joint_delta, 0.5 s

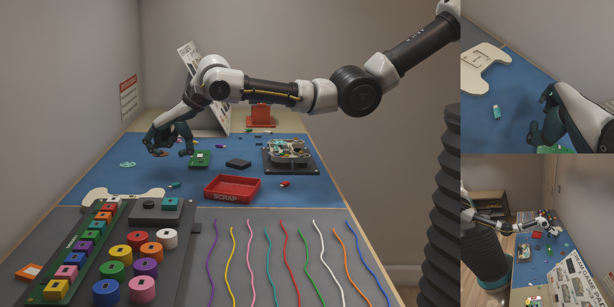R joints 49 13 53 -3 -65 20, 665 -404 46, 0 0 -100, 89 -45 0, 25, tips 17 19 107, 16 75 108, 6 43 74, -10 40 66, -21 39 59. Torso joints 337. Base. Camera 844 559 372, -31 -90 -31, -95 32 0

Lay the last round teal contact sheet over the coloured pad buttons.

R500498502498499501501t500499500i500500500m500500500r500500500l499500499 B509376550
